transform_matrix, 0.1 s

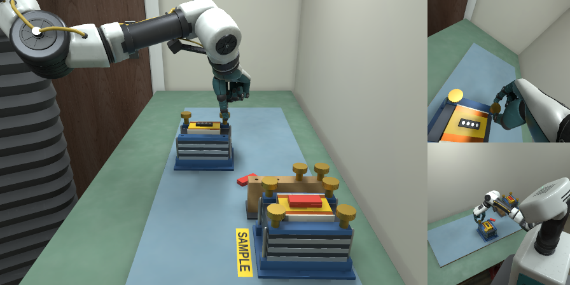R 493 -408 121, 0 0 -100, 71 70 0, 8, tips 9 30 125, 21 62 126, 7 45 69, -10 42 62, -22 41 56. Base. Camera 97 -1089 398, 43 80 -41, 88 -48 -1
matrix: -0.701 0.713 0.002 0.493 0.713 0.701 0.003 -0.408 0.001 0.004 -1.000 0.121; gripper: 0.008; thumb: 0.009 0.030 0.125; index: 0.021 0.062 0.126; middle: 0.007 0.045 0.069; ring: -0.010 0.042 0.062; little: -0.022 0.041 0.056
base: 0.000 0.000 0.000

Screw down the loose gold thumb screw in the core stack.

matrix: -0.701 0.713 0.001 0.493 0.713 0.701 0.002 -0.408 0.001 0.003 -1.000 0.121; gripper: 0.000; thumb: 0.011 0.029 0.125; index: 0.019 0.064 0.126; middle: 0.007 0.045 0.068
